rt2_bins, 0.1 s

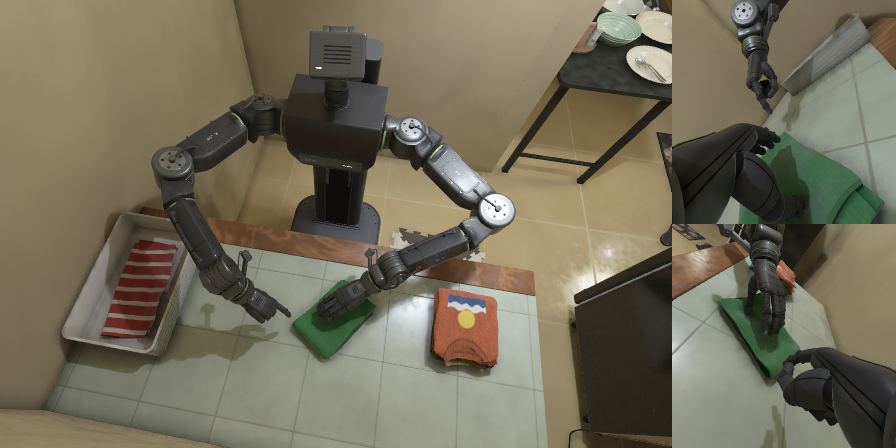R 582 -75 943, -1 -3 -100, 31 95 -3, 0, tips 28 66 79, 24 92 102, 4 34 54, -9 31 50, -19 31 46. L 518 95 893, 21 -28 -94, -57 75 -35, 73, tips 12 -14 104, 18 -98 100, 3 -101 103, -11 -99 99, -26 -92 83. Base. Camera 799 122 1909, -46 -7 -89, -18 98 2

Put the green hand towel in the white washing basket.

0 128 128 128 128 128 128 255 128 128 128 128 128 128 128 128 128 128 128 128 128 128 128 128 128 128 128 128 128 16 128 128 128 128 128 128 128 128 128 128 128 128 128 128 128 126 128 128
